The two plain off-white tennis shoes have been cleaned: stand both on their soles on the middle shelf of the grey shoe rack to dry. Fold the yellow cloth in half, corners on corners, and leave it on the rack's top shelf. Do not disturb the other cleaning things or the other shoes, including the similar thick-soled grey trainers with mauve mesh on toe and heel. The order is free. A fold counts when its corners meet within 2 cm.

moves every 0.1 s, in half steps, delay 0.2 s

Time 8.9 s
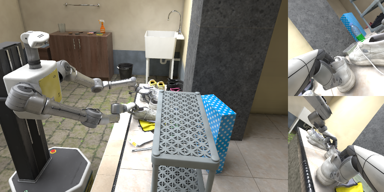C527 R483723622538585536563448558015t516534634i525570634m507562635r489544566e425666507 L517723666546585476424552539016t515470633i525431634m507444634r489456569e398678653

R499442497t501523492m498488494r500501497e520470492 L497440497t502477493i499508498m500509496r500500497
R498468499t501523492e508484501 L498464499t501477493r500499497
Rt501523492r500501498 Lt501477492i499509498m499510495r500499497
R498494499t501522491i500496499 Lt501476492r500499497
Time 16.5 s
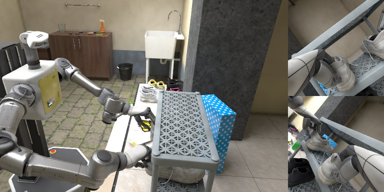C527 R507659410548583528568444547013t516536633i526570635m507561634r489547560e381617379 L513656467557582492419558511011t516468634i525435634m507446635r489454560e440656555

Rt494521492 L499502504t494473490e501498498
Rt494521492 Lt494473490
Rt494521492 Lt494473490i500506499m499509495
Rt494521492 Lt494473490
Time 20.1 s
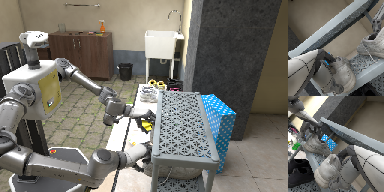C527 R507658410548583528568444547064t512511634i526591635m507591635r489544571e381617379 L514658468555583493418556510065t512490634i525408635m507409635r489456571e441656556

R494472498510498489500 L493472502499500485500
R487462493517500483500 L486460504497500478500
R478454490521500478500 L475452504497500473500
R465454479516500478500 L459456507497500473500
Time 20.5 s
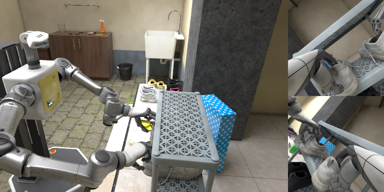C527 R506653410554577535564436543064t512511634i526591635m507591635r489544571e378620378 L513653468564577493424564509065t512490634i525408635m507409635r489456571e441656557

R451460470513500481500 L442462509497500478500e502506513
R438470461505500493500 L426470512498500493500e500506506
R430478458496500505500 L419478512500500506500
R442484467495500507500 L433486510501500509500
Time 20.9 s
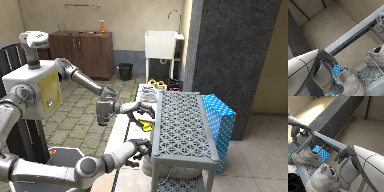C527 R497645403562567541556426537064t512510634i526591635m507591635r489544571e367621375 L502644469574567491434575508065t512490634i525408635m507409635r489456571e441657560

R463490478498500506500 L457492508502500507500
R484496490 L480498503502498505500
R494498498
L497496501
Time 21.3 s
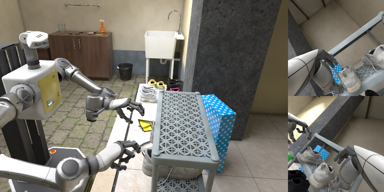C527 R488643398559570540559429539064t512510634i526591635m507591635r489544571e360613375 L491643471571570491430571508065t512490634i525408635m507409635r489456571e440660559

hold
hold
hold
hold
R497500501 L498500499
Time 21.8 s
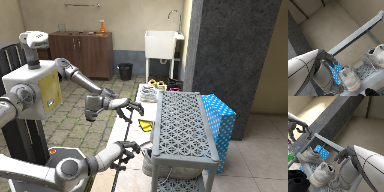C527 R488643398559570540559429539064t512510634i526591635m507591635r489544571e360613375 L491643470570571492430571508065t512490634i525408635m507409635r489456571e440659558

hold
R497498503
hold
hold
Li500499500m500501500
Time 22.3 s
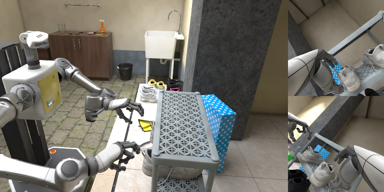C527 R488643398559570540559429539064t512510634i526591635m507591635r489544571e360613375 L491643470570571492430571508065t512490634i525408635m507409635r489456571e440659558

Lt499505501i498494502m499511497
Lt498512501i495486501m498535478
Lt498517500i494487500m499540458
Lt498514498i493488497m502526454
Lm501509471
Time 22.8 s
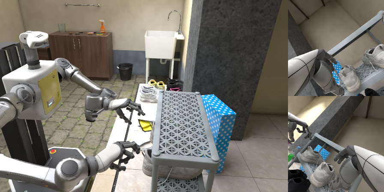C527 R488643398559570540559429539064t512510634i526591635m507591635r489544571e360613375 L491643470570571492430571508067t510503635i521395636m505444610r489456571e440659558

Li498496499m501501489
Lm500500496
Lm500500498
Ri500501500
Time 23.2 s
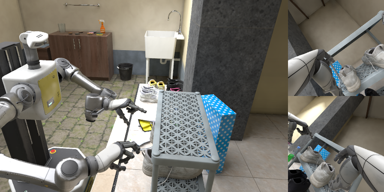C527 R488643398559570540559429539064t512510634i526591635m507591635r489544571e360613375 L491643470570571492430571508074t509510633i517387634m507453581r489456571e440659558

Rt499497501i498504501m500492498
Rt498490501i495512501m499472485
Rt498484500i494513500m499462465
Rt497484498i493513498m500469454
Ri495509498m501486464
